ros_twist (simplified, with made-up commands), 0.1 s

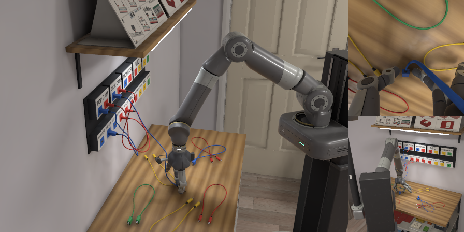R 576 -159 811, 0 4 -100, -16 -99 -4, 32, tips 0 -29 176, 30 125 157, 0 27 178, -30 125 157. Base. Camera 1164 1232 1852, -34 -84 -42, -93 37 1

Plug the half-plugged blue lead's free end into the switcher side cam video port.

twist: {linear: {x: 0.000, y: 0.000, z: 0.000}, angular: {x: 0.00, y: 0.00, z: 0.00}}
gripper: {position: 0.024}
thumb: {thumb_x: 0.000, thumb_y: 0.025, thumb_z: 0.000}
index: {index_x: 0.000, index_y: 0.000, index_z: 0.000}
middle: {middle_x: 0.000, middle_y: -0.021, middle_z: 0.005}
ring: {ring_x: 0.000, ring_y: 0.000, ring_z: 0.000}
cmd_vel: {linear: {x: 0.000, y: 0.000}, angular: {z: 0.00}}
